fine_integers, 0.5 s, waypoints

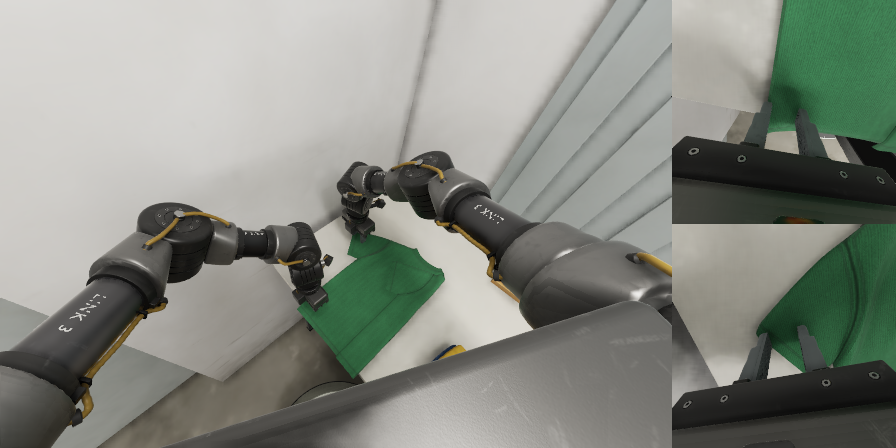R 618 -235 24, 5 -11 -99, -90 -43 0, 34. L 423 -24 23, 0 0 -100, -90 -43 0, 31. Base. Head -15 52. Camera 123 -19 777, 59 -16 -79, -26 -97 0
61754,-23492,2388,25983,-16386,1614,3438,42328,-2406,2253,-26562,16769,49,3124,0,0,0,-2595,9091

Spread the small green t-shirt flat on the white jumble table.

61807,-23533,1354,25978,-16392,1644,3438,42287,-2419,1170,-26558,16757,27,2822,1,0,2,-2592,9092
